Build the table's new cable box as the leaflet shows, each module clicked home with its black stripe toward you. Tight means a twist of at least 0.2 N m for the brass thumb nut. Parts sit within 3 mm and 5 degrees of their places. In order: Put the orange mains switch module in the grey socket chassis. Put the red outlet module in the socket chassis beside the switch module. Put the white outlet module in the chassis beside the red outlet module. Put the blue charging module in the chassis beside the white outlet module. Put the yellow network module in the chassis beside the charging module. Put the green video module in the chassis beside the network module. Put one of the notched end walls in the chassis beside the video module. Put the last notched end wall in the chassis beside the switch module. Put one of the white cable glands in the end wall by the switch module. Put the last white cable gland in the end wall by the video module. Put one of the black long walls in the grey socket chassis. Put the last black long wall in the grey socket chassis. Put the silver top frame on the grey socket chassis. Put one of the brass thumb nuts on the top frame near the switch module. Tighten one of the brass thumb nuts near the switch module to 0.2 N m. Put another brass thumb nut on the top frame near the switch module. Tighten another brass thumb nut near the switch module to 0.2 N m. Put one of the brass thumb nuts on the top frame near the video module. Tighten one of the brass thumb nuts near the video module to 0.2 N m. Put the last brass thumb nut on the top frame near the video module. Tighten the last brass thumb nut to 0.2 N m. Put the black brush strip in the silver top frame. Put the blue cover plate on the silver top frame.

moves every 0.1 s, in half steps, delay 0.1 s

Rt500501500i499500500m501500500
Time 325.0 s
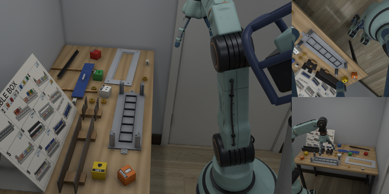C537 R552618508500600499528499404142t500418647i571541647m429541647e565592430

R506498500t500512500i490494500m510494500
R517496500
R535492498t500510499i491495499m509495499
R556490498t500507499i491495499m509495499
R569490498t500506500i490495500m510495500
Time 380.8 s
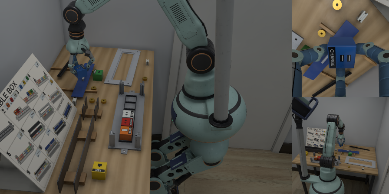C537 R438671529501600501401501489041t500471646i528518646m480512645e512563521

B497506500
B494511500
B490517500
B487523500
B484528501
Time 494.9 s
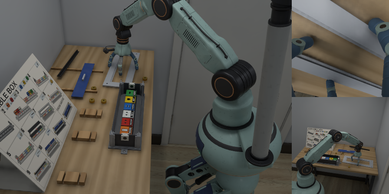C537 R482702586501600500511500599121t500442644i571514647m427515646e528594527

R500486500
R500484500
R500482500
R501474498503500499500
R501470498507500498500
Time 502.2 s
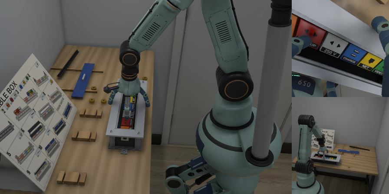C537 R494686485501600508504492600133t500436644i577518646m422520646e549556475

Rt500479493i506521492m493517491
Rt500490495i496510499m503508499
Ri494505502m506503503
hold
Rm502501501
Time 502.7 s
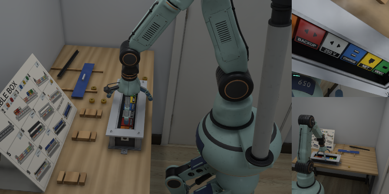C537 R494686485501600508504492600142t500404638i584547637m415547637e549556475

hold
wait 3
R500496500
R500490500
R500486500
R500484500
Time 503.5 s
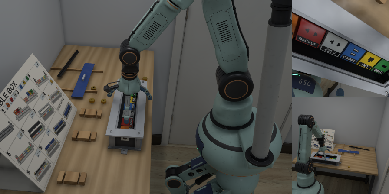C537 R494684485500600508504492600142t500404638i583548638m417548638e550555474

R500488500
hold
hold
hold
Rt500509507i488493509m512493509
Rt500516508i477487510m523487510
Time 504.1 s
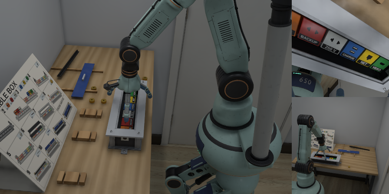C537 R494683485501600508504492600142t500406639i581546640m419546640e551555474

Rt500524511i471484511m529484511
Rt500541511i470483507m530483507
Rt500536508i470483503m530483503
Rt500526503i471483499m529483499
Rt500515499i471483496m529483497
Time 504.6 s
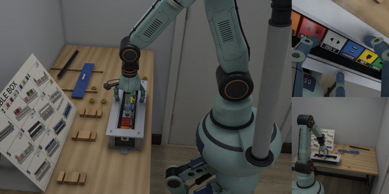C537 R494682485501600508504492600083t500452654i543525651m455526651e552555474

Rt500512497i472484492m528484493
Rt500514494i479488491m525486490
Rt500513494i496498498m507496497
Ri506504502m495503501
Ri509506503m490506503
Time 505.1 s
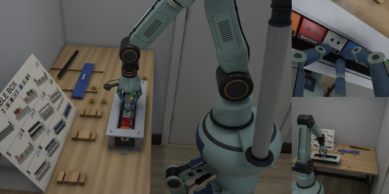C537 R494683485501600508504492600021t500474648i513507644m488507643e551555474

R499498502i506504502m493504502
R493490506500496500500i504502501
R484482515498490499500m498501501
R465478536496480499500
R447480555497470497500
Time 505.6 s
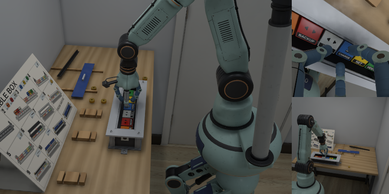C537 R490680489500600506496494600033t500475647i521512646m479512646e551555475

R434486567497462497500
R426494570494458498500
R425510574494456500500
R424530576496456500500
R441558559496466499500
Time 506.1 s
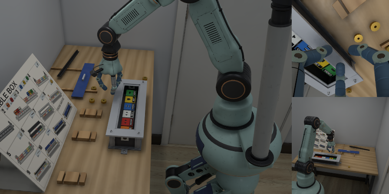C537 R471681508501600501458499591033t500475647i521512647m479512646e536564484

R460576538498476499500
R480568520499486502500
R493544506
R500522500
hold
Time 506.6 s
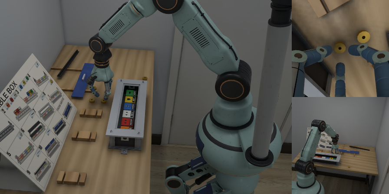C537 R466695514501600500448501585033t500476647i521512647m479512646e525574490

hold
hold
R500512500
R500526500
R500532500
R500530500
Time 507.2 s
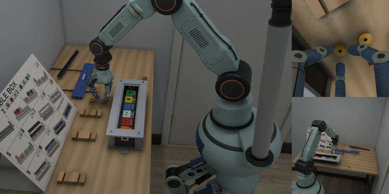C537 R466698514501600500448501586033t500476647i521512647m479512646e524575490

R500518500
hold
hold
hold
Rt500506500i496498500m504498500
hold
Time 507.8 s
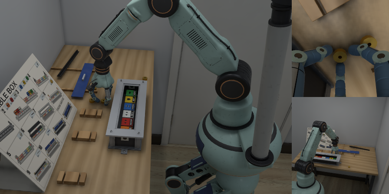C537 R466702514501600500448501586033t500476647i521512647m479512646e522577491

Rt500506500i496497500m504498500
Rt500506500i496497500m504498500
Rt500506500i496497500m504498500
Rt500501500i498499500m500499500
R500502500t500506497i492496496m508495496
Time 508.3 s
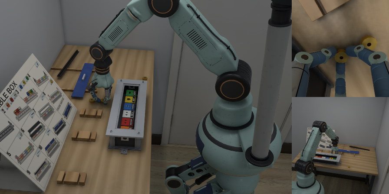C537 R466702514501600500448501586021t500484648i517509647m483510647e522577491

Rt500512493i485491491m515490491
Rt500517490i480488487m521488487
Rt500516491
Rt500515492
Ri481490489
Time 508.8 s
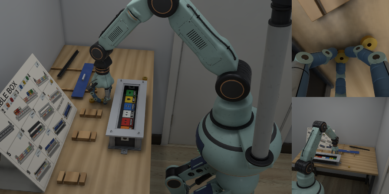C537 R466702514501600500448501586017t500486646i515508646m484510646e522577491

Ri480491489m519487488
Rt500509495i486495493m513490492
R500492500
R500478500
R500452500
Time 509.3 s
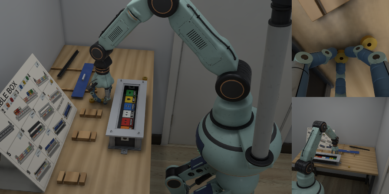C537 R466701514501600500448501585018t500485646i515508646m484509646e523576490

R500420500
R505402493500490500500
R511402483500470500500t500512495i485493492m516490491
R518422470500446500500t500514494i483492491m518489490
R524452460501426498500t500515493i481491489m520488488
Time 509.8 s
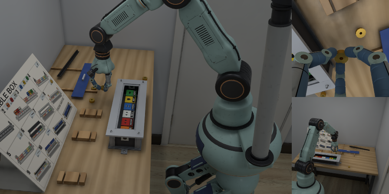C537 R467679511500600500436500576018t500485646i515509646m484509646e535565485

R527478452501416498500
R527492450500410500500
R530498449498408499500
R530500449499408497500
R530500449501406498500
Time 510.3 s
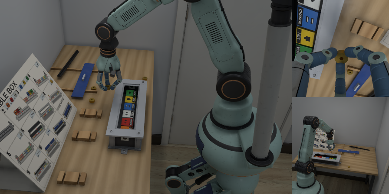C537 R474674500500600500401500514018t500485646i515509646m484509646e542560480

R530500449500406500500
R531500447498406499500
R530500449498408499500
R530500449500408500500
R530500449500406500500
